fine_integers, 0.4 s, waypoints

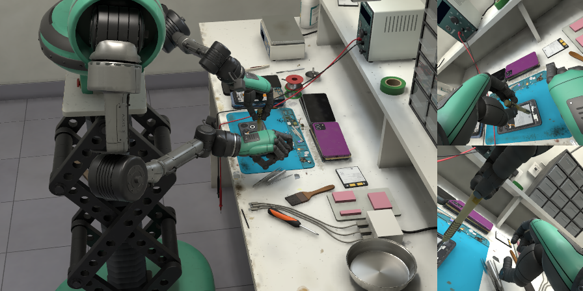R 398 -94 815, 62 1 -79, 79 2 62, 16, tips 17 25 106, 17 68 107, 6 44 74, -10 41 66, -21 39 60. L 353 6 889, 5 4 -100, -96 -27 -6, 4, tips 14 -38 124, 24 -57 125, 6 -58 125, -10 -43 56, -22 -42 51. Base. Camera 75 -1509 1888, 9 81 -58, 99 -12 -1
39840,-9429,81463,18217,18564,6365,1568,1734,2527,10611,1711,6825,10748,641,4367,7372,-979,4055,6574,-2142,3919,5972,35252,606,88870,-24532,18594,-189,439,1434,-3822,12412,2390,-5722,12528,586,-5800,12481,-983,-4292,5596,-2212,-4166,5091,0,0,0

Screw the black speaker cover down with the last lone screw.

39841,-9426,81463,18217,18565,6365,1564,1737,2477,10673,1729,6829,10792,642,4370,7384,-980,4058,6586,-2130,3936,5950,35258,603,88741,-24534,18592,-188,0,1535,-4612,12208,2283,-5220,12333,593,-5481,12359,-995,-4312,5637,-2183,-4168,5091,-15,2,1
